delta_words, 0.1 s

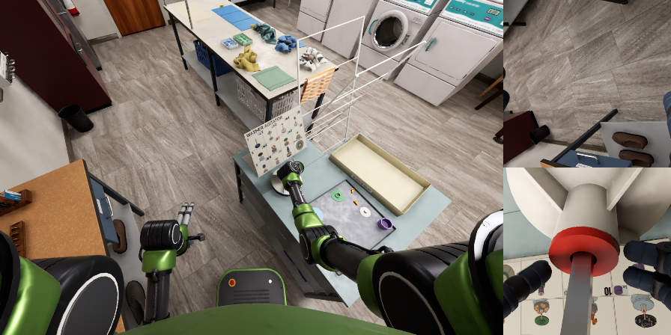R 205 915 556, -8 91 40, -90 11 -42, 55, tips 0 -37 135, 12 36 136, -12 36 136. L -233 722 208, -1 77 64, 1 64 -77, 126, tips 0 75 145, 12 -74 147, -12 -74 147. Base. Camera 1050, 0 84 54, 100 0 0

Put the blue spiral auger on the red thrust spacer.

R right 3 up 1 near 5 tipaway 0 close 1t500500500i500500500m500500501 L right 0 B500500500
